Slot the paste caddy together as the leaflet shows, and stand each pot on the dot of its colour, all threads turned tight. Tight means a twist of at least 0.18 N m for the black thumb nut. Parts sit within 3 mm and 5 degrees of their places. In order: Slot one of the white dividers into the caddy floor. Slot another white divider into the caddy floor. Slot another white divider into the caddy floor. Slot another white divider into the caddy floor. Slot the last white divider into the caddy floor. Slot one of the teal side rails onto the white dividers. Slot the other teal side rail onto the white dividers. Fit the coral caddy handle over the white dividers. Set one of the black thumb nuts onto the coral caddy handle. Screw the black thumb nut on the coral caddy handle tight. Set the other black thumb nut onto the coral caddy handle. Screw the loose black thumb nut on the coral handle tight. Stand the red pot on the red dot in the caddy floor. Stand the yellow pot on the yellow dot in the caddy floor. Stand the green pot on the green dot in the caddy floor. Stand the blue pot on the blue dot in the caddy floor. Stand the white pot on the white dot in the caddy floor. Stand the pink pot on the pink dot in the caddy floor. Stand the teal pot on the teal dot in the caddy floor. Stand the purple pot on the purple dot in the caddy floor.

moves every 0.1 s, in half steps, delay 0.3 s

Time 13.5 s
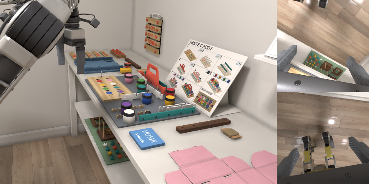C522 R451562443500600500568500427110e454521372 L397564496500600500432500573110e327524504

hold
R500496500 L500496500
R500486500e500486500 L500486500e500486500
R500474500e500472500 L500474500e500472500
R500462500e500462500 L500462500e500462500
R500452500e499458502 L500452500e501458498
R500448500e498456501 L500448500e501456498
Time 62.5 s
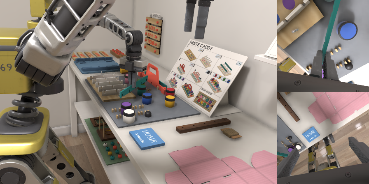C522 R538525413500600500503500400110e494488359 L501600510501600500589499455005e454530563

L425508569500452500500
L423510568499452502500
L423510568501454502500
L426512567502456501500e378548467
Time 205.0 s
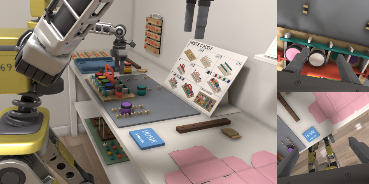C522 R538525413500600500503500400110e493488359 L484603569500600501541501409063e410542569

L575508429
L572506435
L558508446
L544506460
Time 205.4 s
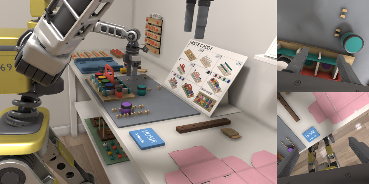C522 R538525413500600500503500400110e493488359 L501605553500600501541501409063e430539570

L522506479
L508504494
hold
hold
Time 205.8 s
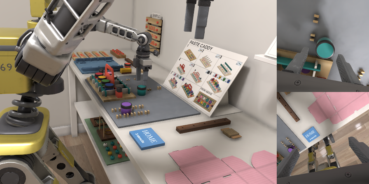C522 R538525413500600500503500400110e493488359 L513606543500600500541500409063e446538567

hold
L500514500
L500528500
L500534500
L500530500
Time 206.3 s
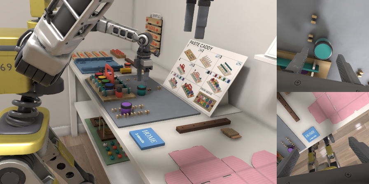C522 R538525413500600500503500400110e493488359 L513607543500600500541500409063e447538567

L500518500
hold
hold
L500500500500500500482
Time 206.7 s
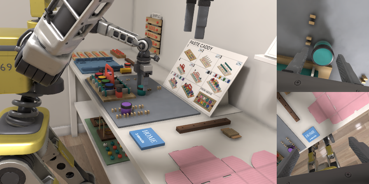C522 R538525413500600500503500400110e493488359 L513614543500600500541500409063e448540566

hold
hold
hold
hold
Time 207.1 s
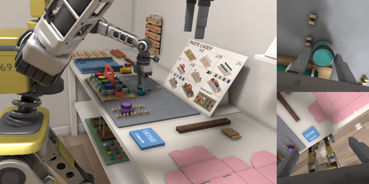C522 R538525413500600500503500400110e493488359 L513614543500600500541500409047e448540566

hold
L495478503
L486454506
L463446515
L439452525
L423464533
